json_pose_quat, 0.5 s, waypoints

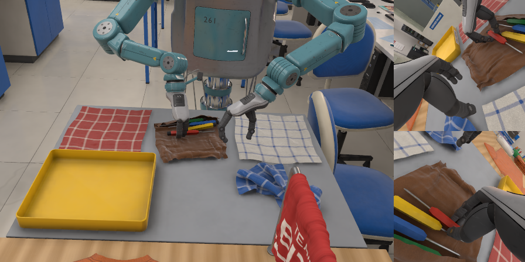R 486 -82 17, -12 -1 -99, 95 27 -12, 12, tips 15 25 125, 21 52 126, 4 53 125. L 567 93 83, 15 -1 -99, -37 93 -6, 61, tips 15 -9 124, 21 -85 125, 4 -85 125. Base. Camera 1446 62 685, -82 -8 -56, -13 99 5
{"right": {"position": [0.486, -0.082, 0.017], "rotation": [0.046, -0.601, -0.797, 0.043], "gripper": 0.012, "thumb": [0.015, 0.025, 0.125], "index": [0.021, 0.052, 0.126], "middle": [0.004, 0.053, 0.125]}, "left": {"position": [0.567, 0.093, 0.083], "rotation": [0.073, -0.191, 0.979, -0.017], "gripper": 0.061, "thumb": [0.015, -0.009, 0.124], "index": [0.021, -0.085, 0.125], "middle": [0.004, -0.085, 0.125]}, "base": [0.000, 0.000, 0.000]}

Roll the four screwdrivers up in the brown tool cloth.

{"right": {"position": [0.486, -0.083, 0.015], "gripper": 0.000, "thumb": [0.015, 0.034, 0.123], "index": [0.021, 0.047, 0.124], "middle": [0.004, 0.052, 0.124]}}
